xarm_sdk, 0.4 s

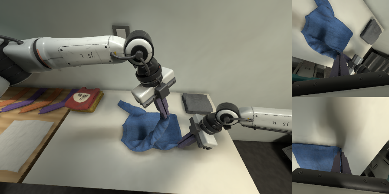R 355 -155 34, -7 39 -92, -100 -2 7, 4. L 395 -57 227, 0 -34 -94, 65 -71 26, 3. Base. Head 3 46. Camera 151 4 566, 70 3 -72, 5 -100 0
right.set_servo_cartesian([355.4, -155.0, 34.0, 175.9, 22.8, -90.2])
right.set_gripper_position(26)
left.set_servo_cartesian([395.3, -56.9, 227.4, 164.6, 12.8, 38.8])
left.set_gripper_position(19)
base.move(0.0, 0.0, 0.0)
head.move(2.9, 45.7)

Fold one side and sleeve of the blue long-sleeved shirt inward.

right.set_servo_cartesian([364.3, -155.5, 39.1, 170.3, 22.6, -90.0])
right.set_gripper_position(40)
left.set_servo_cartesian([461.7, -60.3, 205.1, 163.2, 11.5, 41.3])
left.set_gripper_position(0)
